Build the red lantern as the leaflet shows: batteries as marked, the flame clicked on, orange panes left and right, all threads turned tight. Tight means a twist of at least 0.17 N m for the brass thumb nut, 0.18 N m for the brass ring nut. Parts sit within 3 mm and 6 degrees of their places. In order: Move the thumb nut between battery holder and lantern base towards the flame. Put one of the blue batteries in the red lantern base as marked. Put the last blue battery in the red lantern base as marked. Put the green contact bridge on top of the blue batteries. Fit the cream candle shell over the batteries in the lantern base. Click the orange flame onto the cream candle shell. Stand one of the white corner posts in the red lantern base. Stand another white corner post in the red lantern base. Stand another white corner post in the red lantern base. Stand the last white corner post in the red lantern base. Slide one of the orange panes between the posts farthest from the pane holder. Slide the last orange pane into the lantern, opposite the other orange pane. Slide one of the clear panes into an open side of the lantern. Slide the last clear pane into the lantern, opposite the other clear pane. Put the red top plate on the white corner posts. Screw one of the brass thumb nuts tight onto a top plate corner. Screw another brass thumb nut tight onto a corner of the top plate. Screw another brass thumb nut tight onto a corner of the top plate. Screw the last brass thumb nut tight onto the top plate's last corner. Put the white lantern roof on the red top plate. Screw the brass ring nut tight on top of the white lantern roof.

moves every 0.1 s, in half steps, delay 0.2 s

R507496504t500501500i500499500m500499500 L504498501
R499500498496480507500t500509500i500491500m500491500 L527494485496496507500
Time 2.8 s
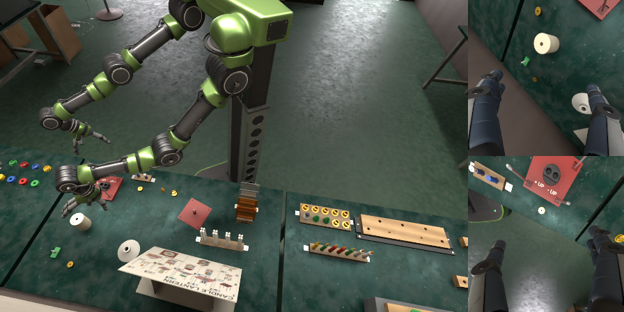C554 R332739440500600500408500460126t500425646i512574647m488574647e385653476 L353739355456588481580548535126t500575645i512426647m488426647e443683394

R485508487493448517500t500512500i500488500m500488500 L566488458491488518500
R473516478490412526500t500511500i500489500m500489500 L608476435486480527500
R467520470494388529500t500510499i500490499m500490499 L639464421484474533500
R464520467499374531500t500511500i500489500m500489500 L655450422482472534500
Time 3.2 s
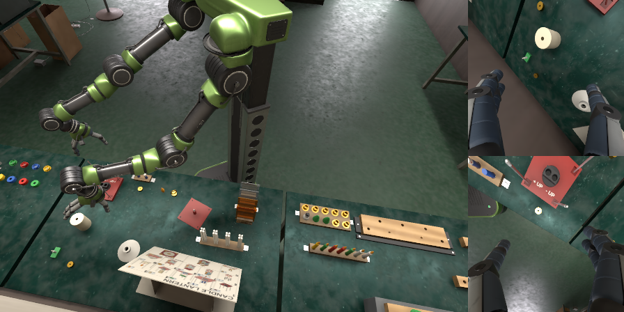C554 R330740438496600497415495447112t500434646i512564647m488564647e386654475 L358738352452585477577553536126t500575645i512426647m488426647e447686395

R462520464506370531500t500511500i500489500m500489500 L664442426481470532500
R462522466513370529500t500512500i500488500m500488500 L665434433479470529500
R464522465516372523500t500511500i500489500m500489500 L666430437478468527500
R482524474522372510500t500511500i500489500m500489500 L663426438478468525500
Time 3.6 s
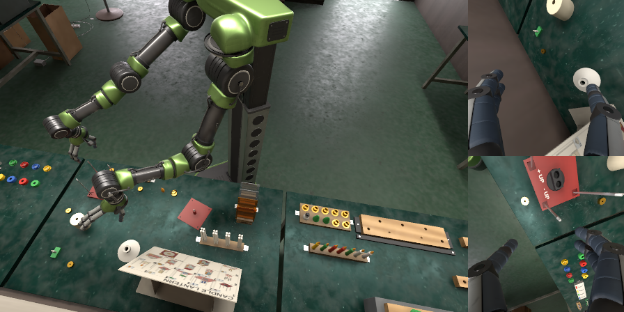C554 R323744432484598489467484407088t500447646i512552647m488552647e392660472 L382730339443573462560569541126t500575645i512426647m488426647e470699399

R509524490529374492500t500512500i500488500m500488500 L663426440477466523500
R529526506532380482500t500512500i500488500m500488500 L663424438477464523500
R539524517531390480500t500512500i500488500m500488500 L662426436477462521500
R543530525521392485500t500512500i500488500m500488500 L658428433476460518500
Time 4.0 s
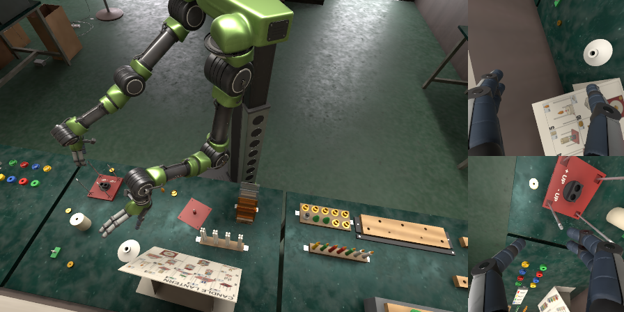C554 R321748428489599490535495407061t500460646i512539647m488539647e396662470 L407719328442559444543580541126t500575645i512426647m488426647e487705406

R546536528513388491500t500504499i500497499m500497499 L655434430477460516500
R551552533507380498500t500515495i500489497m500488497 L654438427475458514500
R554568536502372501500t500528489i500478493m500477493 L655440424475458514500
R552590536499384502500t500534484i500472490m500472490 L655444422473456513500
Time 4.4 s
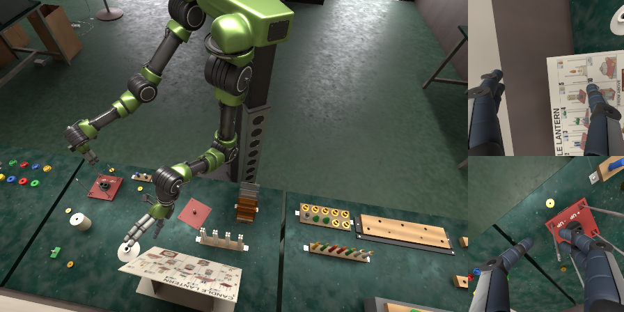C554 R328753431501600499582499443040t500471645i512528646m488528647e404676475 L432708317450546427526589538126t500575645i512426647m488426647e497707414

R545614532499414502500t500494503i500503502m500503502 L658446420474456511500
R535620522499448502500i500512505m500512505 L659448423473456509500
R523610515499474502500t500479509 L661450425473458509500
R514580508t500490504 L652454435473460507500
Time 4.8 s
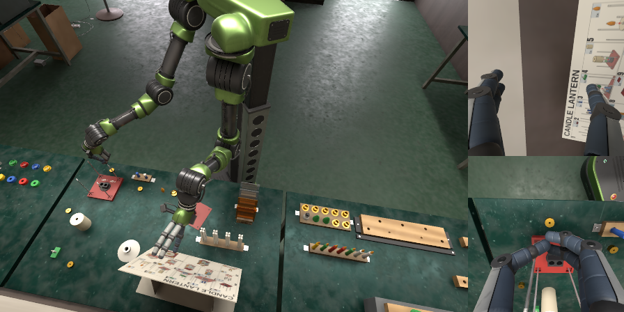C554 R335765436501600501600499494000t500498635i512507640m488508640e417692488 L454700306463534413513594531126t500575645i512426647m488426647e501707417

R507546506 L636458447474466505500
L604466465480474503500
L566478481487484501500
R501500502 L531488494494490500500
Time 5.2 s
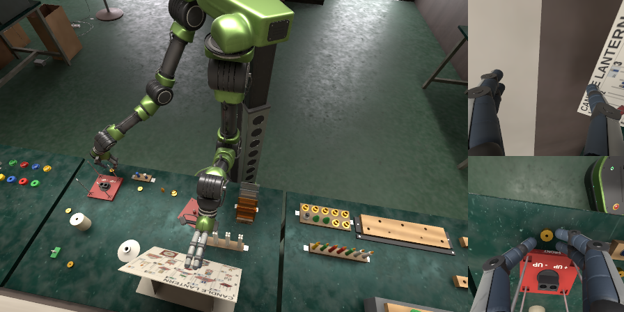C554 R337781437500600501600500506029t500476645i512523646m488523646e417692488 L480691293483518403503598518126t500575645i512426647m488426647e501707418

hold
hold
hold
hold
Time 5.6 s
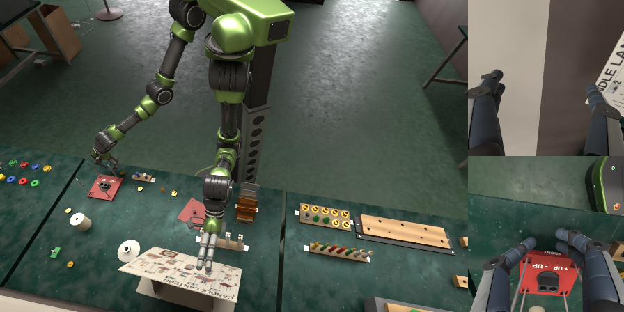C554 R337781437500600500600500506030t500476646i512523646m488523646e417692488 L486689292488514402502599514126t500575645i512426647m488426647e501708418

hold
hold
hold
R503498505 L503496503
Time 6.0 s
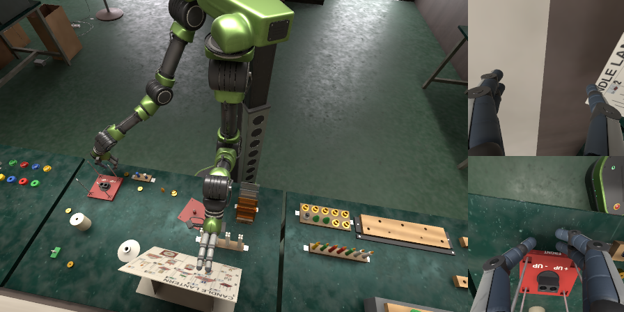C554 R337781437500600500600500506030t500476646i512523646m488523646e417692488 L486689292489514402502599514126t500575645i512426647m488426647e501708418

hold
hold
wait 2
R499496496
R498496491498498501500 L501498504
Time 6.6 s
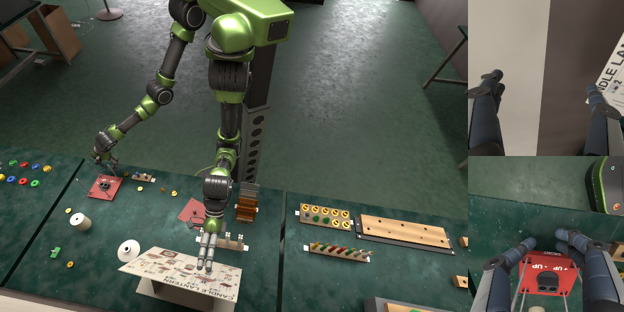C554 R338781438500600500600500506030t500476646i512523646m488523646e418692489 L486689292489514402502599514126t500575645i512426647m488426647e501708418

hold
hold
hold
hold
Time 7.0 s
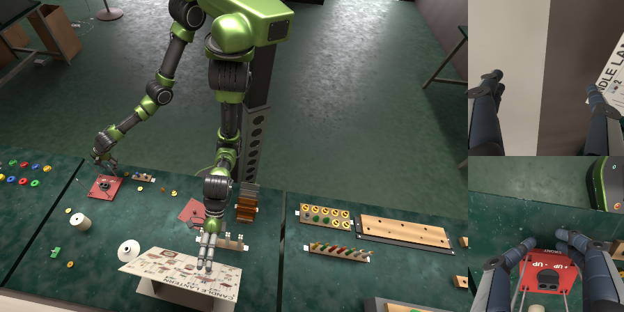C554 R337781436500600500600500506030t500476646i512523646m488523646e417692488 L486689292489514402502599514126t500575645i512426647m488426647e501708418

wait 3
R499488502
R499476502
R501462502
R501452502
R501444502
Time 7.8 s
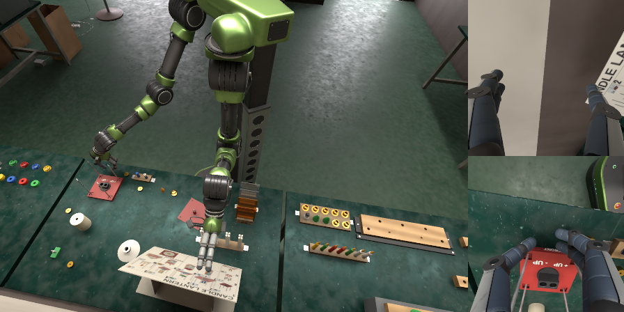C554 R337780436500600499600500506030t500476646i512523646m488523646e418692488 L486689292489514402502599514126t500575645i512426647m488426647e501708418

R502442501
R502446501
R504454501
R501468502
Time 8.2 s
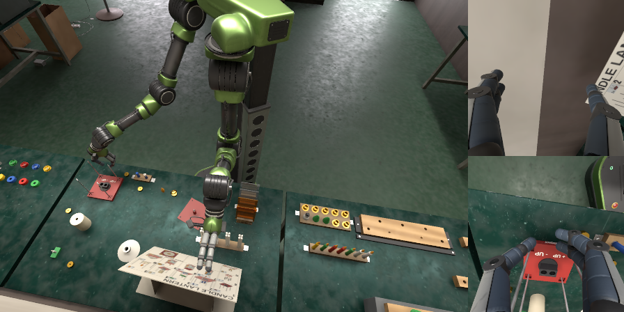C554 R337771436499600499600501506030t500476646i512523646m488523646e420694490 L486689292489514402502599514126t500575645i512426647m488426647e501708418

hold
hold
hold
hold
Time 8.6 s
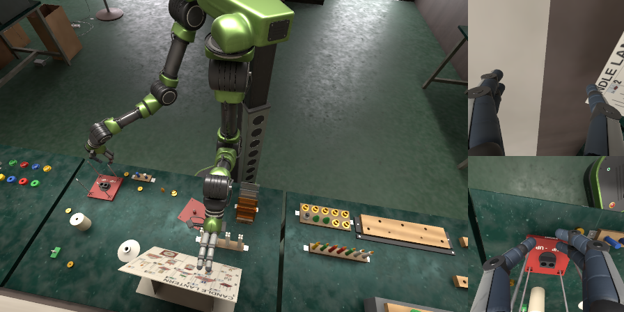C554 R337766436500600499600501506030t500476646i512523646m488523646e421695491 L486689292489514402502599514126t500575645i512426647m488426647e501708418

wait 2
R531510494500506500500
R565524485500510500500
R601546475500516500500
R617560469500518500500
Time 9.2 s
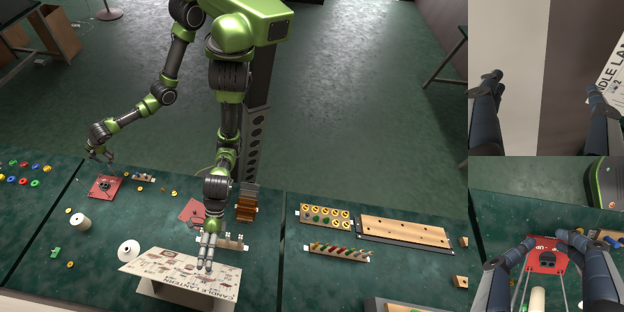C554 R338766436500600499600500506030t500476646i512523646m488523646e422695491 L486689292489514402502599514126t500575645i512426647m488426647e501707418

R601568473
R572566481
R540548493501502498500
hold
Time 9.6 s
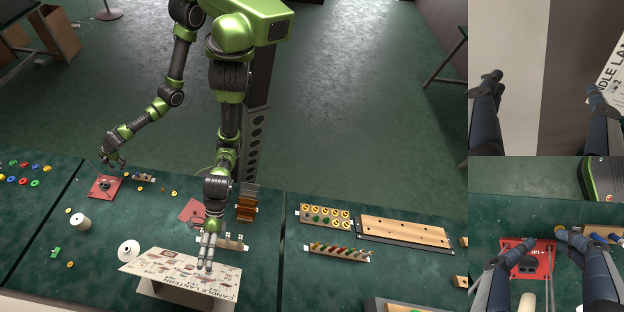C554 R354774431500600500600500497030t500476646i512523646m488523646e430699492 L486689292489514402502599514126t500575645i512426647m488426647e501708418

hold
hold
hold
hold
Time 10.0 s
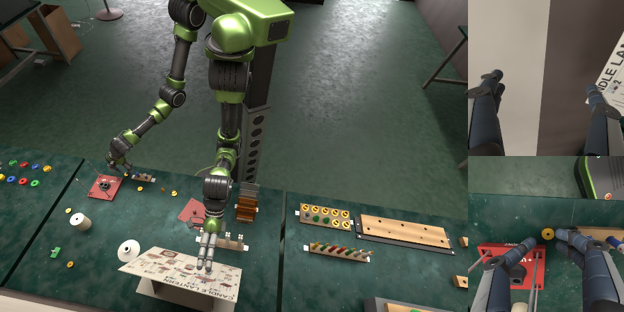C554 R358780430500600500600500496030t500476646i512523646m488523646e431699491 L486689292489514402502599514126t500575645i512426647m488426647e501708418

R501500502
hold
hold
hold
R502510501499508502500
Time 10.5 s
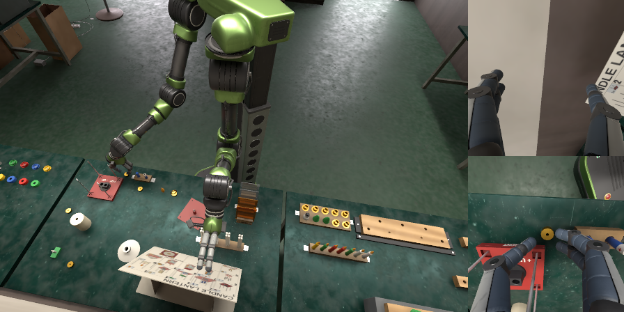C554 R359780430500600500600500496030t500476646i512523646m488523646e431699491 L486689292489514402502599514126t500575645i512426647m488426647e501708418

R502522501499516502500
R502530501
R501532502
R501530502500504500500
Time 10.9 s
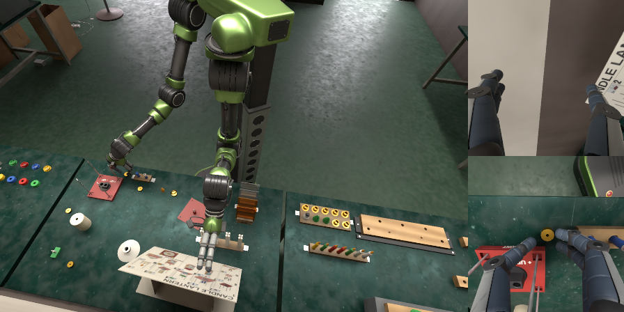C554 R359782430500600500600500492030t500476646i512523646m488523646e431698490 L486689292489514402502599514126t500575645i512426647m488426647e501708418

R501526502
hold
R501508502
hold
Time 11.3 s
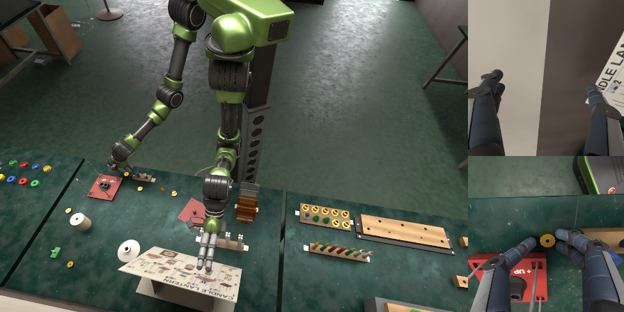C554 R359787430500600500599500489030t500476646i512523646m488523646e429697488 L486689292489514402502599514126t500575645i512426647m488426647e501708418

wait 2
Rt500504500i500496500m500496500
R501500502500500500500t500505500m500495500
Ri500496500
Rt500505500i500495500m500495500
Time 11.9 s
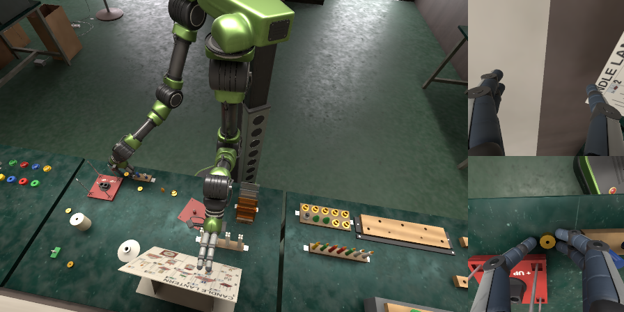C554 R359788430500600500599500489029t500476646i512523646m488523646e428696487 L486689292489514402502599514126t500575645i512426647m488426647e501707418

Rt500505500m500495500
R501500502t500505500i500495500m500495500
Rt500501500i500499500m500499500
Rt500504498i500498499m500498499
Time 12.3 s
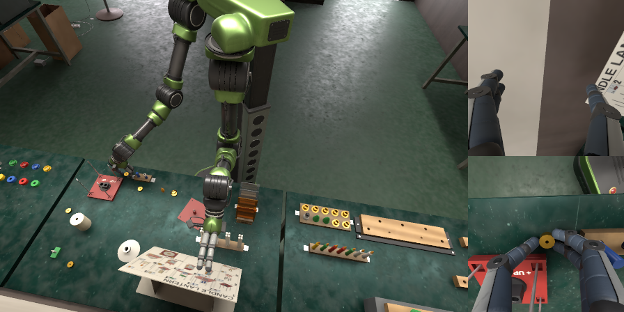C554 R359788430499600500599501489020t500481646i512518646m488518647e428696487 L486689292489514402502599514126t500575645i512426647m488426647e501708418

Rt500507497i500496498m500495498
Rt500510496i500494497m500494497
Rt500508497i500494498
Rt500508497i500494498m500494498
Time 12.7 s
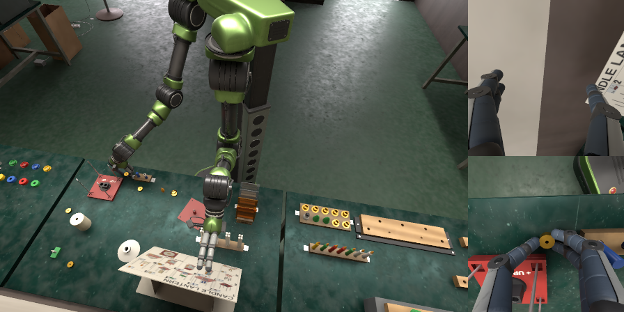C554 R359788430500600500599500489017t500483645i512517646m488516646e428696487 L486689292489514402502599514126t500575645i512426647m488426647e501708418

R501496502
R501482502
R504460499
R514428494500496500500
R534402485500492500500
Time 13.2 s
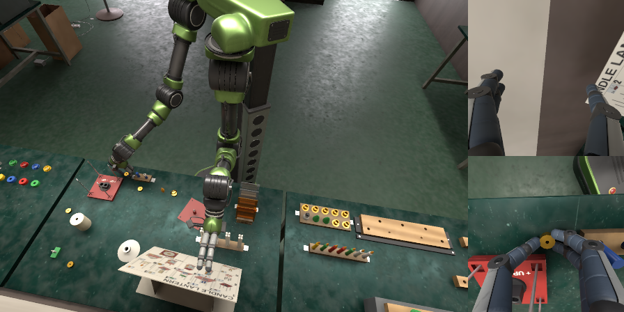C554 R359787430500600500599500489016t500483645i512516646m488516646e429697488 L486689292489514402502599514126t500575645i512426647m488426647e501708418

R567398463500480500500
R599412439500468500500
R622450414500458500500
R632484396501454498500
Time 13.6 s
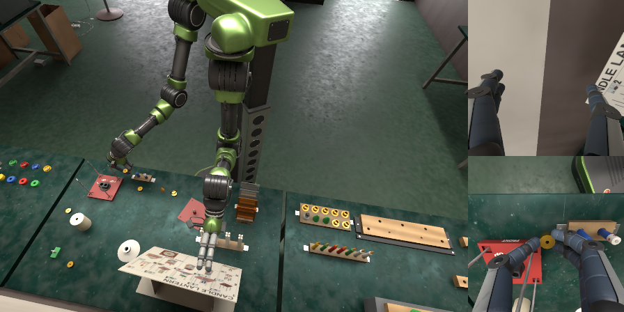C554 R361777428499600500600501491016t500483645i512516646m488516646e434700492 L486689292489514402502599514126t500575645i512426647m488426647e501708418

R627516382501454498500
R619534374501454498500
R602554375499458498500
R585568385498464499500
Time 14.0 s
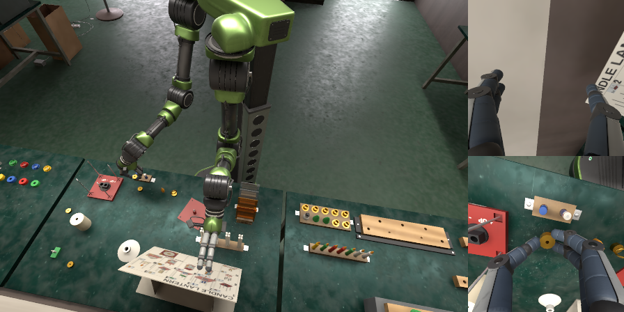C554 R382770412499600501599501516016t500483645i512516646m488516646e441701490 L486689292489514402502599514126t500575645i512426647m488426647e501708418

R560572415498476499500
R538568446498486499500
R520548474
hold
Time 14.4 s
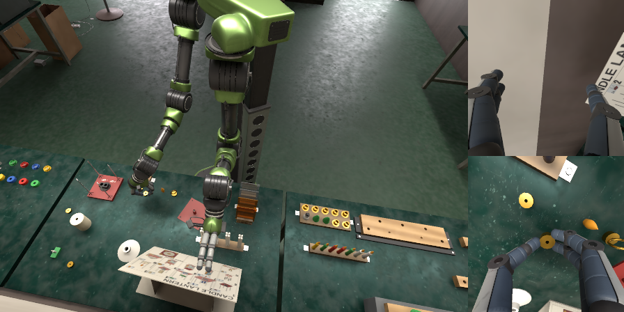C554 R396779394499600501593500536016t500483645i512516646m488516646e441695476 L486689292489514402502599514126t500575645i512426647m488426647e501708418

hold
hold
hold
hold
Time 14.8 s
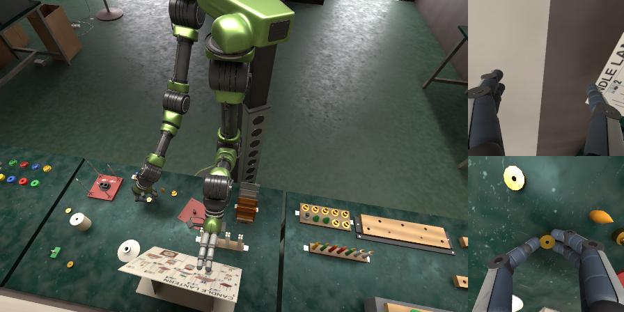C554 R399786390500600501592500538016t500483645i512516646m488516646e440690470 L486689292489514402502599514126t500575645i512426647m488426647e502708418

hold
R499502502
R501504502
R501506502
R501508502
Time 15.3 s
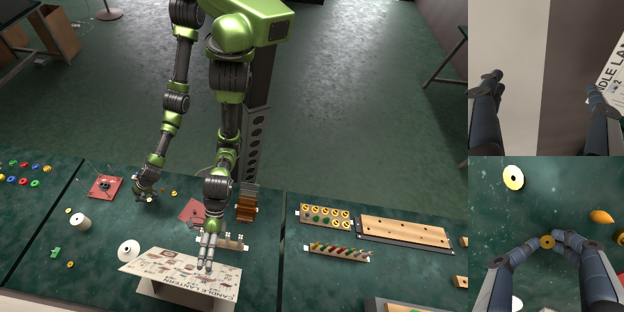C554 R399786390500600500592500539016t500483645i512516646m488516646e440690470 L486689292489514402502599514126t500575645i512426647m488426647e501708418

R501508502
R501508502
R501508502t500507498i500493498m500493498
R501508502
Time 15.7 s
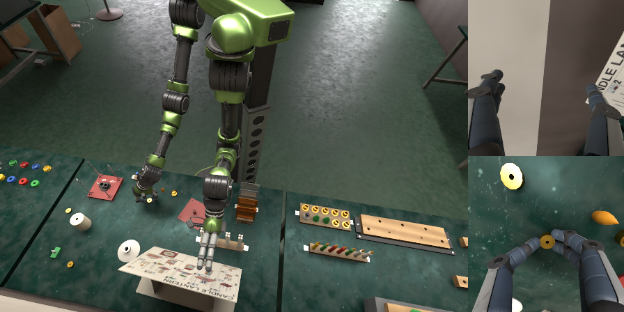C554 R399787390500600500592500538016t500483645i512516646m488516646e440689468 L486689292489514402502599514126t500575645i512426647m488426647e501708418

R501498502
hold
hold
hold
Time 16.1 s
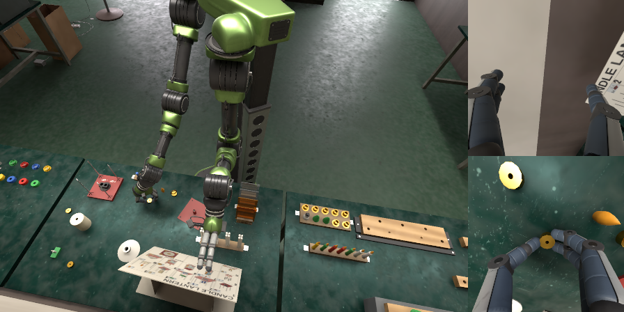C554 R399788390500600500592500539016t500483645i512516646m488516646e439689467 L486689292489514402502599514126t500575645i512426647m488426647e501707418

hold
R501498504
Rt500505499i500496499m500495499
Rt500501500i500499500m500499500
Rt500499500i500501500m500501500
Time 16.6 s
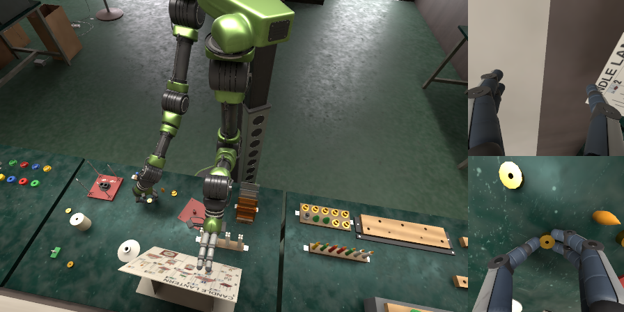C554 R399788390500600500592500538016t500483645i512516646m488516646e440689468 L486689292489514402502599514126t500575645i512426647m488426647e501708418

Rt500498500i500503500m500503500
R501500502500498500500t500497500i500504500m500504500
Rt500496500i500504500m500505500
R501494502t500495500
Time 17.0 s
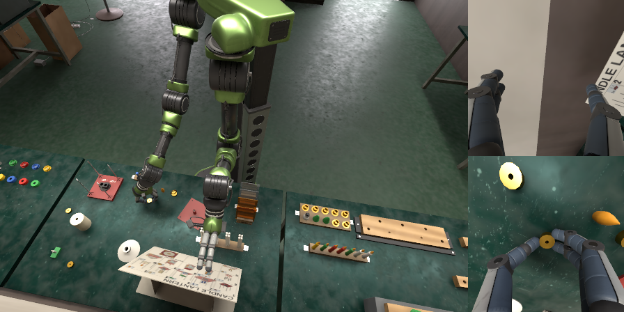C554 R399788390500600500592500538019t500481645i512518646m488517647e440689468 L486689292489514402502599514126t500575645i512426647m488426647e501708418

R501480504m500504500
R496462513500508500500
R489450538498532499500i500501500
R480442569498560499500i500501500
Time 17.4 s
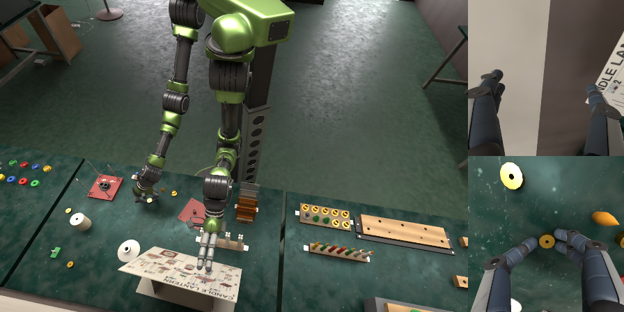C554 R399787390500600500592500539027t500477645i512521646m488522647e440690469 L486689292489514402502599514126t500575645i512426647m488426647e501708418

R472440600498594499500
R464438621500618500500i500501500
R461440630502630501500
R461446628502626501500
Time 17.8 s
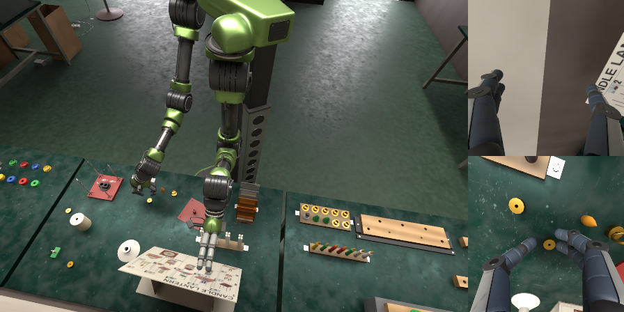C554 R396779398500600499599500514029t500476645i512522647m488523646e442696478 L486689292489514402502599514126t500575645i512426647m488426647e501708418

R467466609502602501500
R476484585502570501500
R485496552502540499500
hold
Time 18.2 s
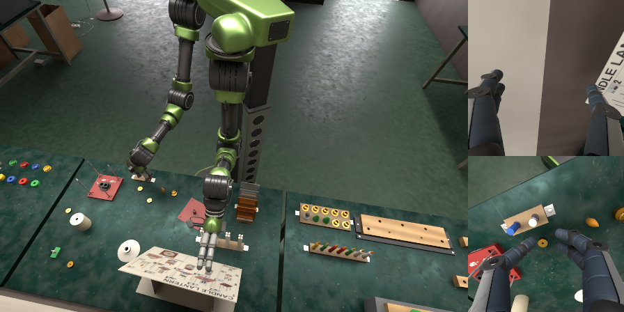C554 R390771418500600499587500450029t500476645i512523647m488523646e442700487 L486689292489514402502599514126t500575645i512426647m488426647e501708418

hold
hold
hold
hold
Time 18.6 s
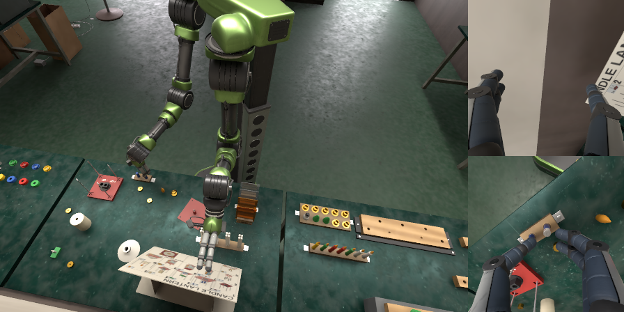C554 R388770424500600499577499436029t500476645i512523647m488523646e441700488 L486689292489514402502599514126t500575645i512426647m488426647e501708418

hold
R501512504t500504500i500495500m500495500
R503524505499502502500
R503534505t500504500i500495500
R503536505t500501500i500499500m500499500
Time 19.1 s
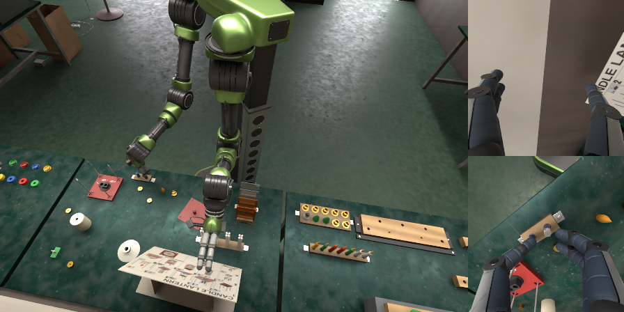C554 R388770424500600500577500436029t500476645i512523647m488523646e441700488 L486689292489514402502599514126t500575645i512426647m488426647e501708418

R501536504500500500500t500504499i500496499m500497499
R501530502t500501500i500499500m500499500
R501520502t500504499i500497499m500497499
Rt500500501i500500501m500500501
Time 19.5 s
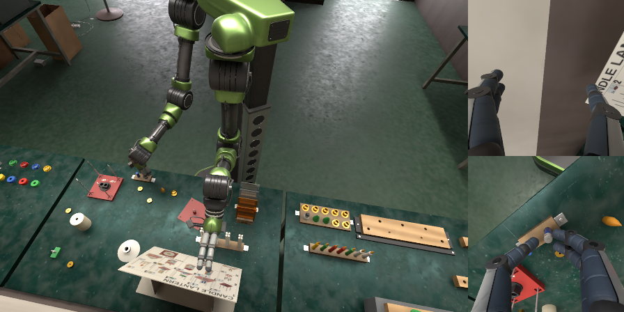C554 R388776424500600500576500435020t500480645i512518647m488518646e440700487 L486689292489514402502599514126t500575645i512426647m488426647e501708418

R501504502t500502500i500498500m500499500
Rt500499501i500501501m500500501
Ri500501500
Ri500501500
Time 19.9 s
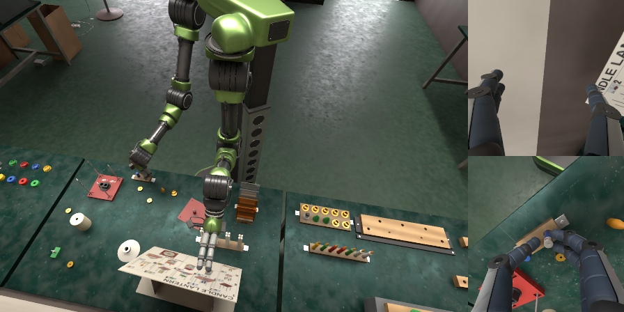C554 R388779424500600500576500436017t500483645i512516647m488517646e440699487 L486689292489514402502599514126t500575645i512426647m488426647e501708418

Rt500504500i500495500m500496500
Rt500505500m500494500
Rt500505500
Rt500505500i500494500m500494500
Rt500505500i500495500m500494500
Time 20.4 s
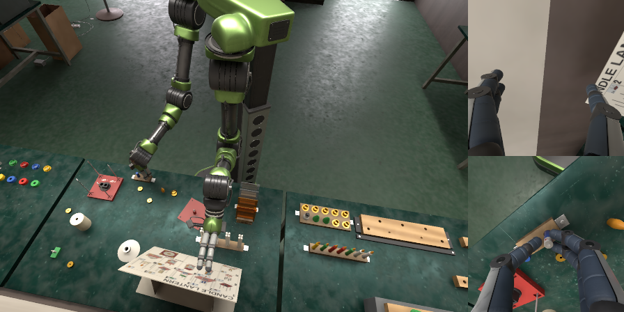C554 R388779424500600500576500436010t500486646i512513647m488513647e440699487 L486689292489514402502599514126t500575645i512426647m488426647e501708418

Rt500501500i500494500m500494500
Rt500503499i500498499m500498499
Rt500505498i500497498m500497498
R501498502t500506497i500498498
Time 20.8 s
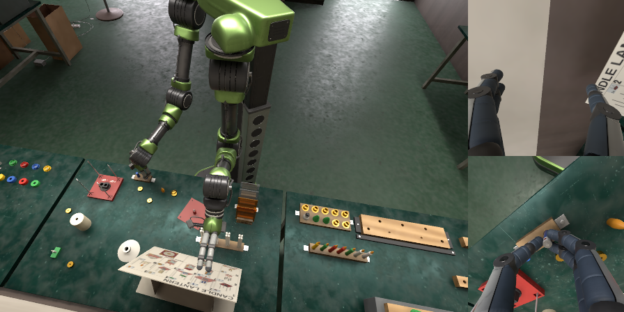C554 R388779424500600500576500436005t500487646i512509648m488509648e440699487 L486689292489514402502599514126t500575645i512426647m488426647e501707418

R501486502
R501472502
R501462502
R501458502
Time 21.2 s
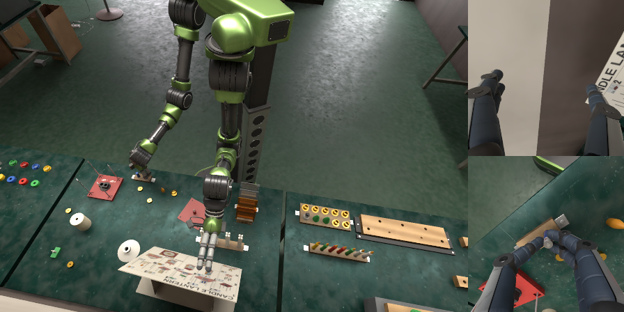C554 R388778424500600500577500436004t500489645i512510647m488510647e440699487 L486689292489514402502599514126t500575645i512426647m488426647e501708418

R499454502
R499448502
R499430502
R501414502
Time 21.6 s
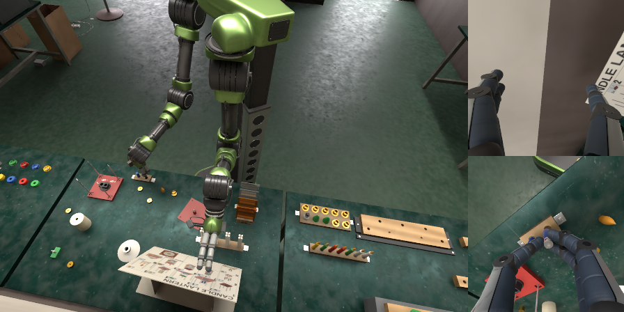C554 R388772424500600500576500436003t500489645i512510647m488510647e441700488 L486689292489514402502599514126t500575645i512426647m488426647e501708418

R501402502t500503499m500495498
R503402503
R501428502
R501458502
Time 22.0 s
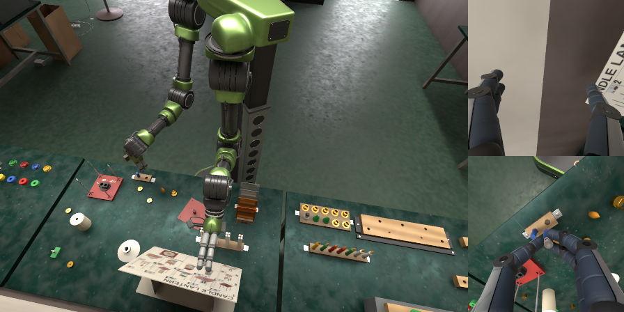C554 R388759424500600500576500436003t500489645i512510647m488510647e442701490 L486689292489514402502599514126t500575645i512426647m488426647e501708418

hold
hold
hold
hold
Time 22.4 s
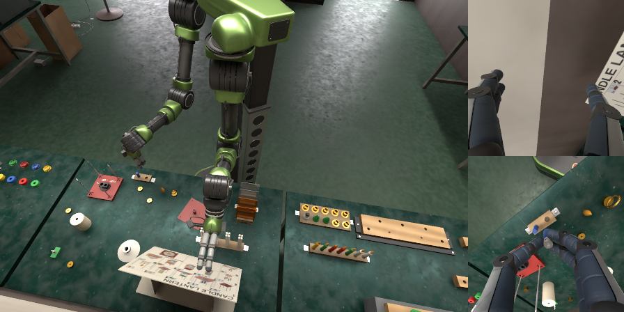C554 R388752424500600500576500436004t500489645i512510647m488510647e442701490 L486689292489514402502599514126t500575645i512426647m488426647e501708418

B502499503
B507494510
B515488521
B524482533
B532477543
